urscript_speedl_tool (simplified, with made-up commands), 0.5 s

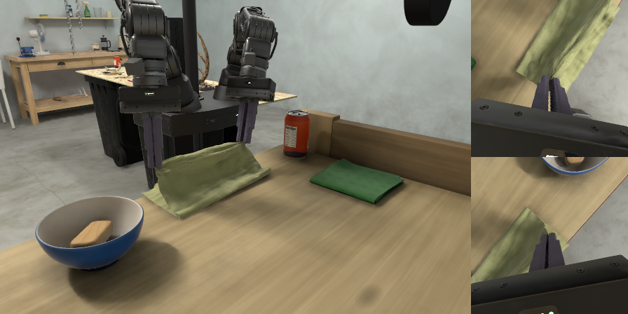R -158 252 640, 4 97 -25, -99 0 -16, 2. L 20 259 811, -14 92 -36, -91 2 41, 7. Camera 339, 0 36 93, 100 0 0

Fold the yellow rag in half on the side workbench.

right: speedl(in_tool([-0.016, 0.010, 0.018, 0.00, 0.00, 0.00]), a=5)
right: rq_move(255)
left: speedl(in_tool([-0.010, 0.014, 0.013, -0.01, -0.04, 0.02]), a=5)
left: rq_move(245)
